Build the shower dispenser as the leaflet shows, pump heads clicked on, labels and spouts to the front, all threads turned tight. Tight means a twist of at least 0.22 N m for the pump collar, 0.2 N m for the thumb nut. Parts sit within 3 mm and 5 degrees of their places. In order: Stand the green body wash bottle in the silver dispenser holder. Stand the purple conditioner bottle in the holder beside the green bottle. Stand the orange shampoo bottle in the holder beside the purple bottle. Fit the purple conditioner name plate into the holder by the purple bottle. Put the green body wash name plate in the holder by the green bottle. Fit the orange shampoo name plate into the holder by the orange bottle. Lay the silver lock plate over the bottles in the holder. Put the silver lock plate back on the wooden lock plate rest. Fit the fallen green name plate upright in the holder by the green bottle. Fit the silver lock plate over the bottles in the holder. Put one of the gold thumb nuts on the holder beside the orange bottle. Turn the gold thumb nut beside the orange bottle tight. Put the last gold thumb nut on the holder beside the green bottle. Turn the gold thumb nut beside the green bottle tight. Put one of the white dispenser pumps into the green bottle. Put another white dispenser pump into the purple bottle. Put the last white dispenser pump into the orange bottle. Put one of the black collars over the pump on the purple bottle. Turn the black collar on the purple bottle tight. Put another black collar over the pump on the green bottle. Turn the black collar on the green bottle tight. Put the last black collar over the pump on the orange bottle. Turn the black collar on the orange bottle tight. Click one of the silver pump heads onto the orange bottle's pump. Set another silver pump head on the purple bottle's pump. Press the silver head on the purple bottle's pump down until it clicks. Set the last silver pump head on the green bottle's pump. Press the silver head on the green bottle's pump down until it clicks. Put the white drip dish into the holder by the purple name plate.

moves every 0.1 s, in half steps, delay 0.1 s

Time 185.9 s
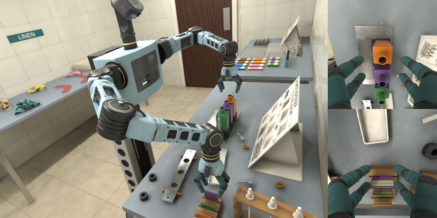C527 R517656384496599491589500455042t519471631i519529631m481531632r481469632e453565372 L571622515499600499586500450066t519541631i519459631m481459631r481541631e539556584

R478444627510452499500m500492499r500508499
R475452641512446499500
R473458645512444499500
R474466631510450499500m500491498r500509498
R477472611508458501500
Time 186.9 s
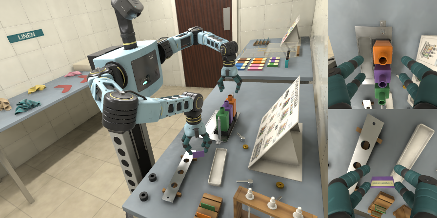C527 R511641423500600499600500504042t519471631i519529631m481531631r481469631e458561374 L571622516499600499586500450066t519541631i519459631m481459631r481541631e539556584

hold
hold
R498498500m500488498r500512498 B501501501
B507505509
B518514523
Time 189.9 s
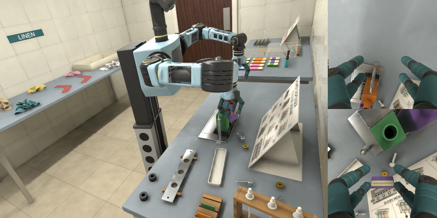C527 R558628467502600497588500548042t519471631i519529631m481530631r481470631e529556397 L596622556499600499596500473066t519541631i519459631m481459631r481541631e548556615

R464434624496452498500
R464454628496448496500
R464480632496448496500e554484624
R466520622496452496500m500480495r500520495
R469558608498458496500
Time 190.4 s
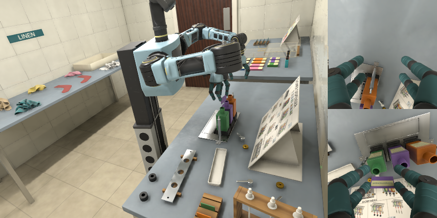C527 R551618492506600494566501575042t519471631i519529631m481530631r481470631e542550418 L596622557499600499596500473066t519541631i519459631m481459631r481541631e548556615

R475596583500468496500
R482620559502476496500
R488634535m500479495r500521495
R493638520502490498500
R496628508
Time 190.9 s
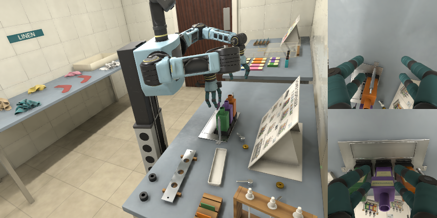C527 R548638507508599494551501586042t519471631i519529631m481530631r481470631e547558437 L596622557499600499596500473066t519541631i519459631m481459631r481541631e548555615

R496608500m500479494r500521494
R496572496
R496538496m500478494r500522494
hold
hold
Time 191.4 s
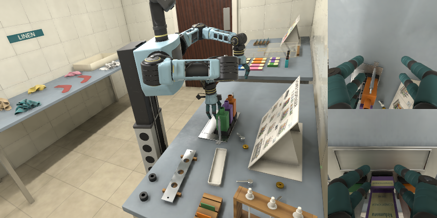C527 R547655508509599495549500587042t519471631i519529631m481530631r481470631e547568442 L596622557499600499596500473066t519541631i519459631m481459631r481541631e548555615

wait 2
Rm500477494r500523494
R500500498498500500500
R506506496492502503500
R512510493488502505500
R510514495488502505500m500477493r500523493
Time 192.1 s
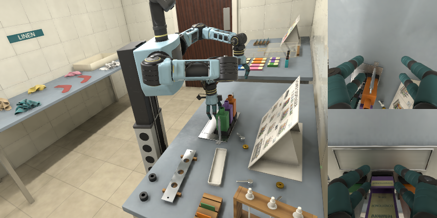C527 R548656508508599492550503587042t519471631i519529631m481530631r481470631e547568442 L596622556499600499596500473066t519541631i519459631m481459631r481541631e548555615

R506514496m500476493r500524493
R502512496
R500508498
R496504500
hold
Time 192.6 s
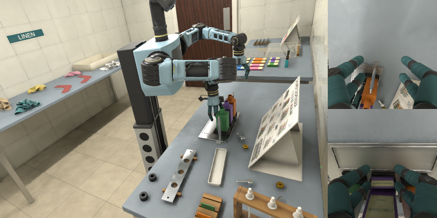C527 R549658507506599488550507586042t519471631i519529631m481530631r481470631e547570445 L596622557499600499596500473066t519541631i519459631m481459631r481541631e548555615

R494502502
R492502501m500475493r500525493
R494502504
hold
R500502500
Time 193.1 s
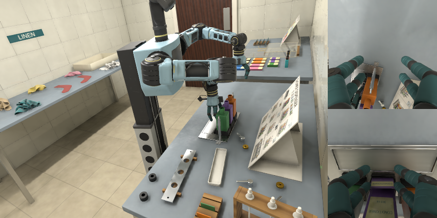C527 R549659508506599488550507586042t519471631i519529631m481530631r481470631e547570446 L596622557499600499596500473066t519541631i519459631m481459631r481541631e548555615

R502502498502500500500r500526492
R502502496506500498500
R500504494508500495500
R498504494510500495500m500474492
R496504494508500495500
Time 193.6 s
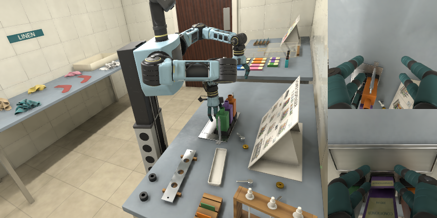C527 R549659507507599491550504586042t519471631i519529631m481530631r481470631e547570444 L596622556499600499596500473066t519541631i519459631m481459631r481541631e548555615

hold
Rr500527492
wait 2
Rm500473492
hold
R498500498r500528491
hold
